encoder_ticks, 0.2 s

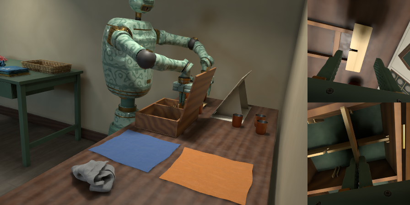R joints 78 36 -93 105 102 -97 12, 429 -143 102, 0 0 -100, 100 -4 0, 4. L joints 89 40 -106 96 -121 83 122, 472 204 101, 0 -1 -100, 100 -4 0, 61. Torso joints 385. Base. Camera 846 -1551 516, -37 89 -28, 91 40 7
2931,2456,990,3240,3213,940,2189,4,3058,2502,838,3145,672,2993,3439,61,385,0,0,2048

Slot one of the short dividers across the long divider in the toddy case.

2922,2453,988,3234,3201,947,2185,0,3058,2502,838,3144,672,2993,3439,61,385,0,0,2048
